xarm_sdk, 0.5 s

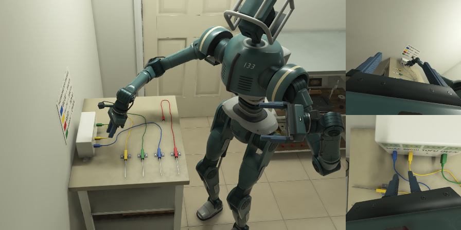R 604 -283 85, 39 -11 -91, -25 -97 1, 26. L 354 337 461, 72 -69 -7, -64 -69 34, 110. Base. Camera 1093 807 1144, -48 -61 -63, -80 60 3
right.set_servo_cartesian([604.0, -282.7, 84.8, 179.5, -24.0, -14.4])
right.set_gripper_position(201)
left.set_servo_cartesian([354.1, 337.0, 460.7, 101.6, -69.9, 35.1])
left.set_gripper_position(850)
base.move(0.0, 0.0, 0.0)

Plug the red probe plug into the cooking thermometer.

right.set_servo_cartesian([493.9, -294.7, 92.1, 179.5, -23.5, 7.7])
